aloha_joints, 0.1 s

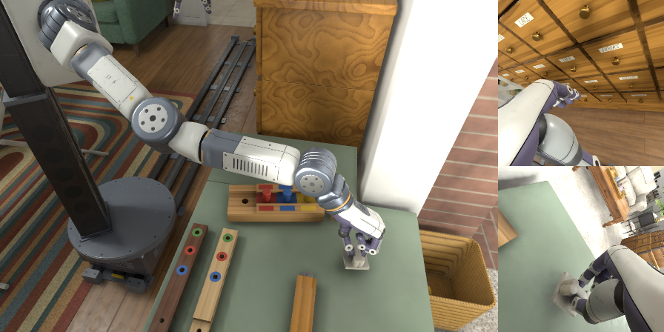R joints 46 62 -21 32 -128 48 160, 509 -827 50, -13 -27 -96, 91 -42 0, 2, tips 15 35 124, 16 59 125, 7 44 71, -10 40 63, -21 39 57. L joints 100 39 -82 132 68 -97 90, 443 91 255, 0 0 -100, -100 0 0, 96, tips 15 12 123, 21 -106 124, 4 -106 125, -13 -107 122, -28 -104 102. Torso joints 626. Camera 146 -1126 693, 27 68 -68, 92 -39 -2
[1.742, 0.685, -1.434, 2.307, 1.186, -1.686, 1.574, 1.00, 0.015, 0.012, 0.123, 0.021, -0.106, 0.124, 0.004, -0.106, 0.125, -0.013, -0.107, 0.122, -0.028, -0.104, 0.102, 0.798, 1.083, -0.361, 0.566, -2.239, 0.839, 2.787, 0.02, 0.015, 0.035, 0.124, 0.016, 0.059, 0.125, 0.007, 0.044, 0.071, -0.010, 0.040, 0.063, -0.021, 0.039, 0.057, 0.626]

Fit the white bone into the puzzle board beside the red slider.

[1.742, 0.686, -1.434, 2.308, 1.187, -1.686, 1.574, 1.00, 0.015, 0.012, 0.123, 0.021, -0.106, 0.124, 0.004, -0.106, 0.125, -0.013, -0.107, 0.122, -0.028, -0.104, 0.102, 0.714, 1.174, -0.343, 0.766, -2.222, 0.938, 2.906, 0.00, 0.016, 0.045, 0.121, 0.017, 0.050, 0.122, 0.007, 0.044, 0.068, -0.010, 0.040, 0.060, -0.020, 0.040, 0.055, 0.626]
